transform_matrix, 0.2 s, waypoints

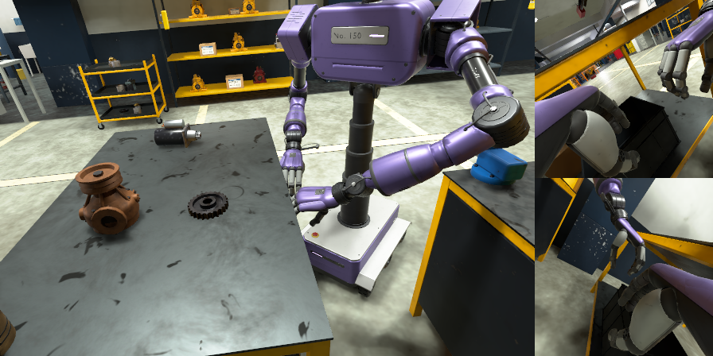R 393 -164 630, 33 24 -91, 80 44 40, 64, tips 26 37 218, 37 127 220, 7 127 220, -22 128 213, -48 132 191. L 602 12 671, 0 -31 -95, -38 88 -29, 63, tips 27 -37 218, 36 -127 220, 7 -127 220, -22 -128 213, -48 -132 191. Camera 1525 626 1539, -65 -57 -50, -63 77 -7
right matrix: -0.495 0.805 0.328 0.393 0.868 0.438 0.236 -0.164 0.046 0.401 -0.915 0.630; gripper: 0.064; thumb: 0.026 0.037 0.218; index: 0.037 0.127 0.220; middle: 0.007 0.127 0.220; ring: -0.022 0.128 0.213; little: -0.048 0.132 0.191
left matrix: -0.926 -0.377 -0.002 0.602 -0.358 0.881 -0.310 0.012 0.118 -0.286 -0.951 0.671; gripper: 0.063; thumb: 0.027 -0.037 0.218; index: 0.036 -0.127 0.220; middle: 0.007 -0.127 0.220; ring: -0.022 -0.128 0.213; little: -0.048 -0.132 0.191

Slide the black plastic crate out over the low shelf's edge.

right matrix: -0.456 0.830 0.321 0.407 0.890 0.419 0.181 -0.182 0.016 0.368 -0.930 0.598
left matrix: -0.881 -0.472 -0.041 0.621 -0.436 0.841 -0.321 -0.027 0.186 -0.265 -0.946 0.638; little: -0.048 -0.131 0.191
